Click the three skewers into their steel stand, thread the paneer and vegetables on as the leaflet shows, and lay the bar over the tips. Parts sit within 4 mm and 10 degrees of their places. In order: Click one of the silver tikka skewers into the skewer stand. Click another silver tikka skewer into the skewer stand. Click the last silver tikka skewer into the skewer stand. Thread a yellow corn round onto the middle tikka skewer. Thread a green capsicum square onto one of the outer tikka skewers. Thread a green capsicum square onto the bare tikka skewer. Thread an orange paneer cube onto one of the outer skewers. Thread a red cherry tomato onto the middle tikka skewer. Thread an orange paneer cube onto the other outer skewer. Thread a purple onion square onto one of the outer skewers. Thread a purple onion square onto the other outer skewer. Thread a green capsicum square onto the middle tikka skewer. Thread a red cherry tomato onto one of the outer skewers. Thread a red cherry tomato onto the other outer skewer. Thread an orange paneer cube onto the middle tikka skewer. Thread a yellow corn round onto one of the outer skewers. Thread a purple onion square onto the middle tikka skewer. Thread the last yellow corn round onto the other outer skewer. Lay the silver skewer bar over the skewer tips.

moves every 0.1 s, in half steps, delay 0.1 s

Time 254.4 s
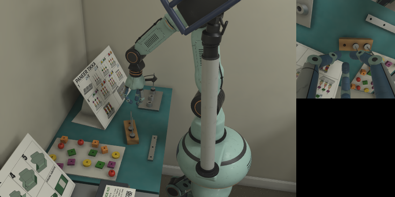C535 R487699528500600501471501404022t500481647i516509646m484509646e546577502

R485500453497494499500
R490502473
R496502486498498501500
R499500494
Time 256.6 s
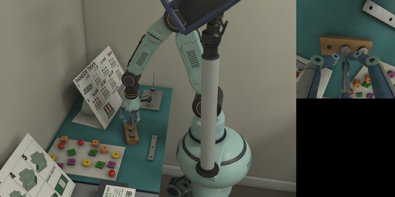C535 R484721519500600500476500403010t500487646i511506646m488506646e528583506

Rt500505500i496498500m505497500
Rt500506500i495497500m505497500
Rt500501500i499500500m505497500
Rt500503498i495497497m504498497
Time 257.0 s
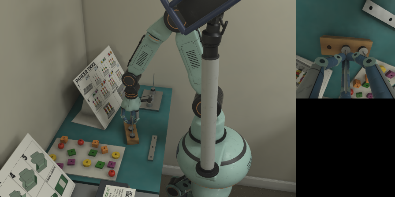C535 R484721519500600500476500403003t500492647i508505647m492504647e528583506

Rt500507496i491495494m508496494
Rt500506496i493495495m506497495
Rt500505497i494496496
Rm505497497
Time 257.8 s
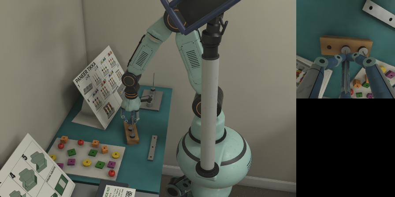C535 R484721519500600500476500403001t500492646i508505646m493504646e528583506

R500466500
R501454502
R507456515500502500500
R512466535500506500500
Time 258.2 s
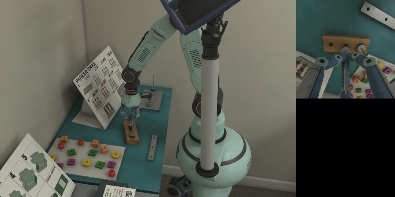C535 R484714519500600500476500403001t500492646i508505646m493504646e534581505

R521476563500510500500
R530484585499514498500
R534492599500518500500
R534498604502518499500t500506497i493495496m507497496
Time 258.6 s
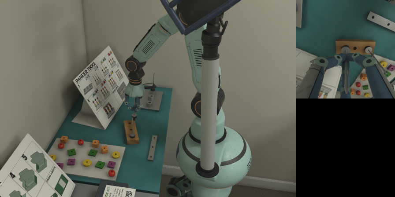C535 R489709531500600500469499405001t500492646i508505646m493504646e539579506

R535500605502518499500i492494495
R537504604502518499500m508496496
R538506606502518499500
R535506605502518499500
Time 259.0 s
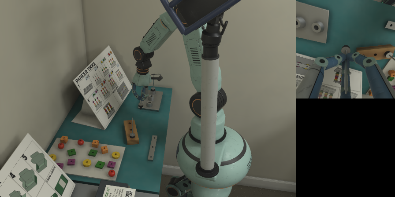C535 R496708554499600499456499410000t500492646i508504646m493504646e538581513

R535508605502518499500
R536510603502518499500
R533508597503516498500
R530508585503514498500
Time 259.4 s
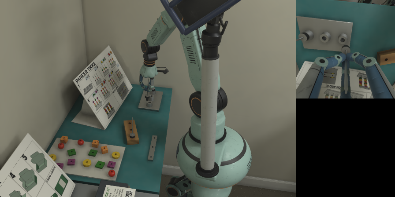C535 R504710577499600499444499417000t500492646i508504646m493504646e536585525

R523506563502510499500
R515504543502508499500
R506502520
hold
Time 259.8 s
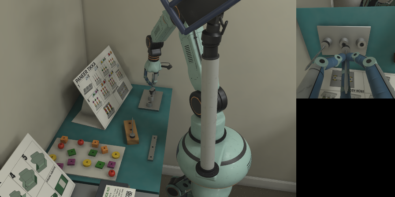C535 R510711591500600499437499422000t500492646i508504646m493504646e536589533

hold
hold
R499510498
R497520499
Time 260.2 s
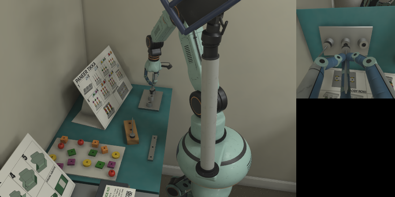C535 R510711592500600500437500423000t500492646i508504646m493504646e535589534

R498524501
R500524500
R501524497
R499522498
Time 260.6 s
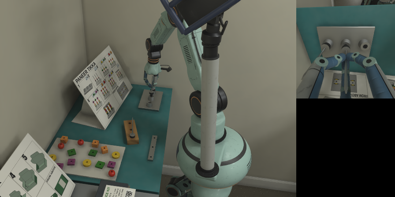C535 R510716592500600500437500423000t500492646i508504646m493504646e534591536

R500520500
R500518500
R500510500
R501506497
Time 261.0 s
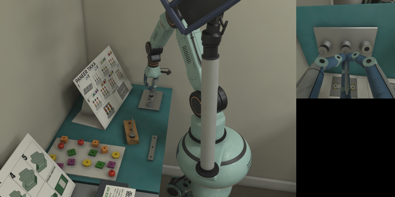C535 R509720592500600500437500423000t500492646i508504646m493504646e533592538

R501500497
R501492497
hold
hold
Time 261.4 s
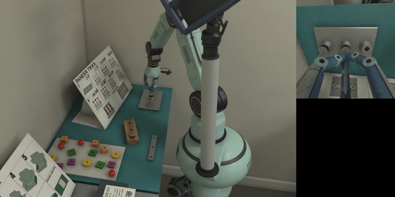C535 R510720592500600500437500423001t500492647i508504646m493503647e533592538

Rt500506498i494497497m506497497
Rt500502499i498499499m502499499
Rt500499500i501501500m499501500
Rt500497500i503502500m497502500
R500498500t500495500i505502500m496503500
R500500500t500490499i508505500m491506499
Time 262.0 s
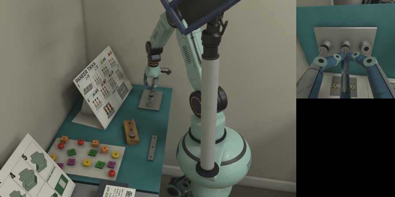C535 R510720592500600500437500423006t500489647i509505646m490505647e533592538

Rt500492499m493505499
Rt500496500m496503500
hold
hold
